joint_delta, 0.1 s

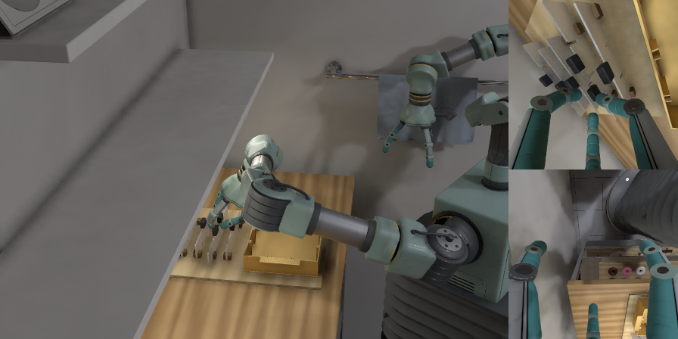R joints -18 144 27 121 -67 77 111, 370 -259 1021, 0 0 -100, 0 100 0, 142, tips 0 -82 147, 71 41 147, -71 41 147. L joints 114 39 -112 97 -133 97 -120, 614 291 954, 43 28 -86, -72 -46 -51, 31, tips 0 13 146, 25 -14 146, -24 -14 147. Torso joints 250. Base. Camera -451 1290 1911, 60 -64 -48, -74 -67 -3

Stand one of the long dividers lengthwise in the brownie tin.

L473503511469534483478501t500500500i500500500m499500500
